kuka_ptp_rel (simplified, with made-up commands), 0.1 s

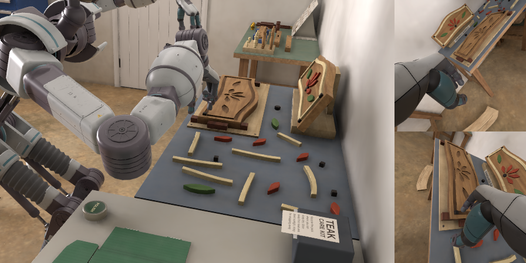R joints 110 38 -64 124 74 -84 27, 605 3 80, -8 -11 -99, 58 80 -13, 49, tips 22 11 153, 21 105 155, 8 54 93. L joints 133 112 -77 104 114 -79 -37, 452 683 176, 0 0 -100, -86 51 0, 26, tips 22 -35 153, 30 -81 154, 6 -81 154. Torso joints 274. Camera 721 -1272 609, -9 89 -44, 99 13 6

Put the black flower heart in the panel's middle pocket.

R: PTP_REL {A1 0.10, A2 -1.30, A3 -0.04, A4 -2.12, A5 0.06, A6 0.49, A7 -1.55}
R: GRIP(40.3)
R: SET_thumb({thumb_x 1.0, thumb_y 4.6, thumb_z -6.5})
R: SET_index({index_x 1.0, index_y -3.3, index_z -6.1})
L: GRIP(25.6)
